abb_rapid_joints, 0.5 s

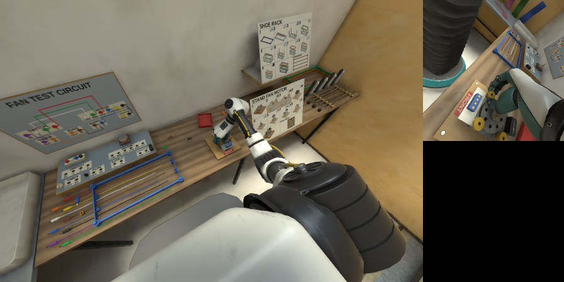R joints 20 26 82 64 -105 -89, 424 -309 894, 0 0 -100, -8 100 0, 13, tips 15 33 124, 24 61 125, 6 61 125, -10 39 59, -21 40 54. Torso joints 459. Base. Head -29 55. Camera 55 -37 1553, 50 -28 -82, -49 -87 0
MoveAbsJ [20.3,26.5,81.7,63.5,-105.1,-88.9], vmax, fine, tool0;
g_MoveTo 13.0;
Set_thumb [15.5,33.0,123.5];
Set_index [24.4,61.0,125.1];
Set_middle [6.0,61.1,125.0];
Set_ring [-9.7,39.4,58.5];
Set_little [-21.1,39.6,53.5];
Set_torso [459.0];
Set_base [0.0,0.0,0.0];
Set_head [-29.1,54.9];

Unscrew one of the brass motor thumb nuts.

MoveAbsJ [20.7,26.4,81.2,63.5,-105.8,-89.6], vmax, fine, tool0;
g_MoveTo 12.7;
Set_thumb [15.1,32.0,123.8];
Set_index [23.6,61.5,125.5];
Set_middle [6.3,61.8,125.4];
Set_ring [-9.9,40.0,57.3];
Set_little [-21.5,40.8,52.5];
Set_base [-0.2,0.1,0.0];
